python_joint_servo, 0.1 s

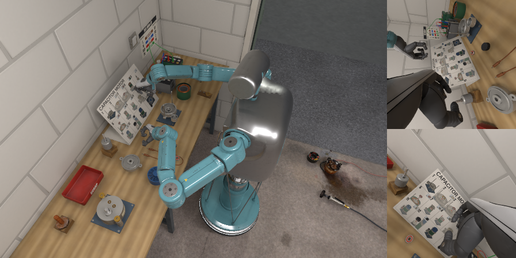R joints 85 -2 -58 63 32 -93 44, 616 -1 286, 1 -11 -99, 100 5 0, 14, tips 17 27 106, 17 68 107, 6 43 74. L joints 76 63 -76 131 33 -63 7, 505 245 238, 58 41 -71, -58 81 -1, 14, tips 17 -26 107, 17 -68 108, 6 -44 75. Torso joints 380. Base. Camera -24 862 1323, 23 -57 -79, -92 -39 2
right.servo_j([1.478, -0.036, -1.013, 1.092, 0.564, -1.618, 0.772])
right.gripper.move(0.014)
right.move_thumb(0.017, 0.027, 0.106)
right.move_index(0.017, 0.068, 0.107)
right.move_middle(0.006, 0.043, 0.074)
left.servo_j([1.322, 1.107, -1.332, 2.278, 0.570, -1.105, 0.120])
left.gripper.move(0.014)
left.move_thumb(0.017, -0.026, 0.107)
left.move_index(0.017, -0.068, 0.108)
left.move_middle(0.006, -0.044, 0.075)
torso.move(0.380)
base.move(0.000, 0.000, 0.000)

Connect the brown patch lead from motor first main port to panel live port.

right.servo_j([1.475, -0.030, -1.011, 1.097, 0.565, -1.616, 0.771])
right.move_thumb(0.017, 0.026, 0.106)
right.move_index(0.017, 0.067, 0.108)
left.servo_j([1.324, 1.099, -1.332, 2.275, 0.569, -1.112, 0.120])
left.gripper.move(0.015)
left.move_index(0.017, -0.068, 0.107)
left.move_middle(0.006, -0.043, 0.074)
base.move(-0.020, 0.044, 0.060)
